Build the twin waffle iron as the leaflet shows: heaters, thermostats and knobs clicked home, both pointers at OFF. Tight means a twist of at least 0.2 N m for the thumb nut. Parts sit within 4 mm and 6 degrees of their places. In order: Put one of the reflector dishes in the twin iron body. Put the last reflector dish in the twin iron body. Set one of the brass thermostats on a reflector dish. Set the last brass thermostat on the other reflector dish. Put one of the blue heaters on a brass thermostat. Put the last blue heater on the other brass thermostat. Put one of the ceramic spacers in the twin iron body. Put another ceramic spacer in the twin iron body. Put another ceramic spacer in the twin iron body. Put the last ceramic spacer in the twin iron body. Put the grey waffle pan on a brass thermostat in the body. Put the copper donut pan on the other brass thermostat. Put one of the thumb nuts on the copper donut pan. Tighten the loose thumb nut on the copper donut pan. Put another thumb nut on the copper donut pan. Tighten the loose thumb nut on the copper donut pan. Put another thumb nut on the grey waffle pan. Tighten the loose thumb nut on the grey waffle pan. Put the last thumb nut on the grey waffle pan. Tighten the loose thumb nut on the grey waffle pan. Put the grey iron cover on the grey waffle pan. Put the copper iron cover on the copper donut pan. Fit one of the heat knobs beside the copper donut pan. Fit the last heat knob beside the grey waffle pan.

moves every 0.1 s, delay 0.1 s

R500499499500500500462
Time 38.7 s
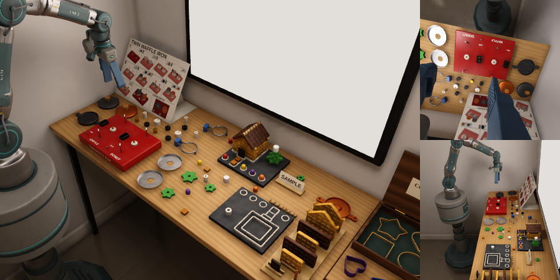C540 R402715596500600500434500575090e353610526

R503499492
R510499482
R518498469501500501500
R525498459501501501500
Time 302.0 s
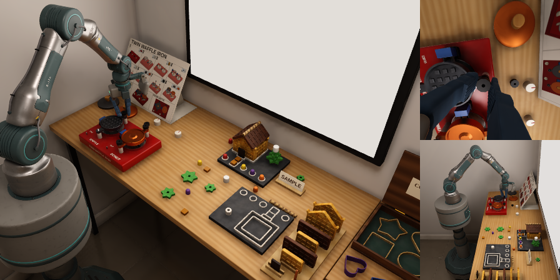C540 R411768611500600500598500518024e384634551

R501499497499516500500
R501499499500503500500
R501499499
hold
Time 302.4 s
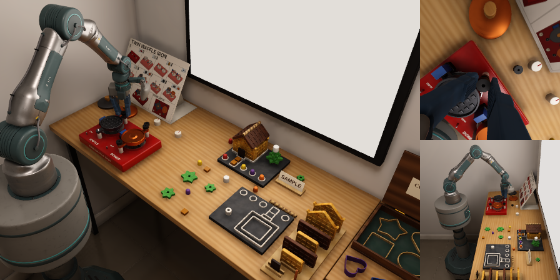C540 R411768611500600500600500494024e384634551

hold
R502498499500499500510
R504498499500499500508
hold
R503497499500496500500
R499498501500475501500
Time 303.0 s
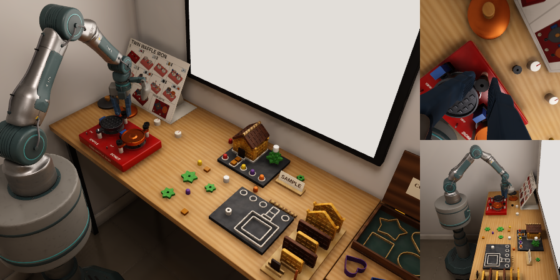C540 R412767611500600500600500495032e385634551

R497498505500452500500
R497499507500438500500
R495499507501436500500
R494499505501436501500
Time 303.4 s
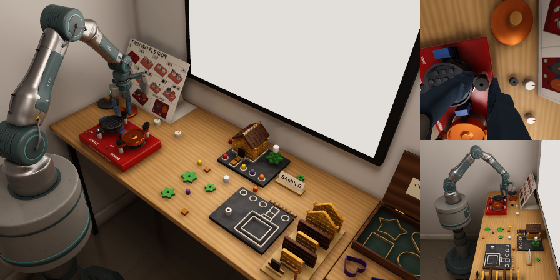C540 R411767613500600499583500556032e384635553

R493499503500436501500
R492498501500436501500
R491498499500436501500
R491498497501436501500
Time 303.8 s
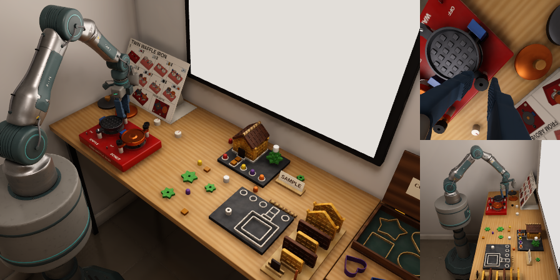C540 R408767615500600499508501600032e382635553

R491499496501436500500
R492499494500436500500
R494498494500440500478
R498499494500461501500
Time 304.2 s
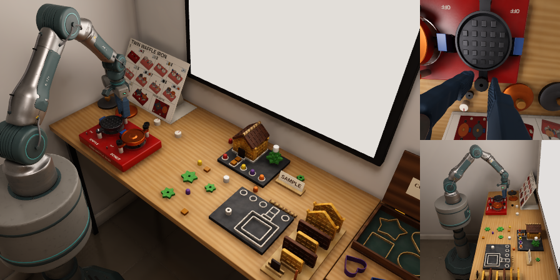C540 R405767614501600500427501569032e380634553

R502500495500484501500
hold
R501500499500504500500
R502500501500525499500
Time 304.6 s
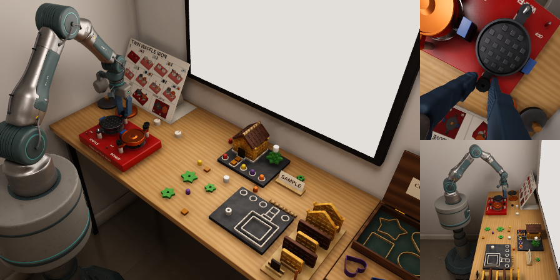C540 R405767612500600500413500549025e381633552

R504500503499549499500
R506500503499563499500
R507500502499565499500
R507499500500565499500
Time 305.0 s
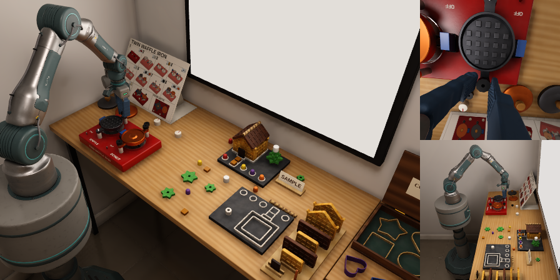C540 R407767614499600500460500592025e382635553

R508499499499565499500
R507499497499565499500
R507499496499564499500
R506499494498564499500
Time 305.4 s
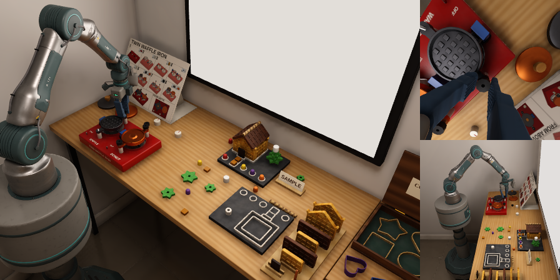C540 R409767614499600501547500588025e384635552

R505499493498564499500
R503499492499564500500
R502499492499560500510
R502498494499539500508
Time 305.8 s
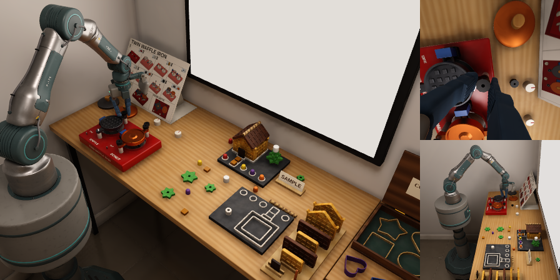C540 R411768612500600501598500519025e384634551

R503498496499517500500
hold
R501498499500496500500
R499498502500474500500
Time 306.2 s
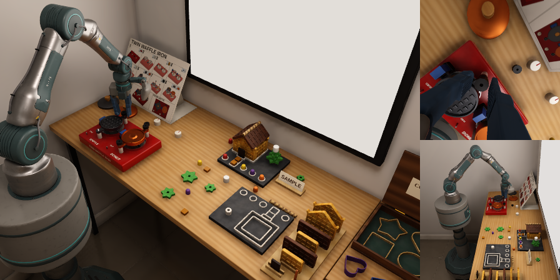C540 R412767611500600500600500494033e385634551

R498498505500452500500
R497499507500439501500
R496499507501436501500
R494499505501435501500
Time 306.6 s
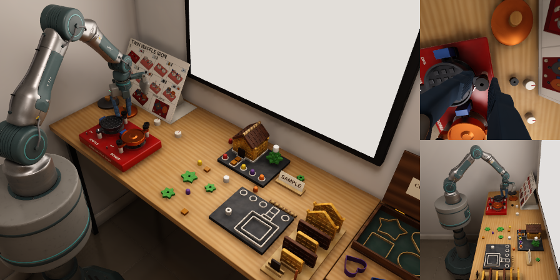C540 R411767613500600499583501556033e384635553

R492499503501436500500
R491498501500436500500
R491498500500436501500
R491498498500436501500
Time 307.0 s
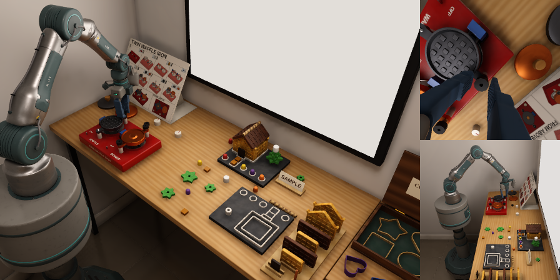C540 R408767615500600499508501600033e382635553

R492499496501436501500
R493499493501436501500
R495499493500440501477
R498499494500461500500
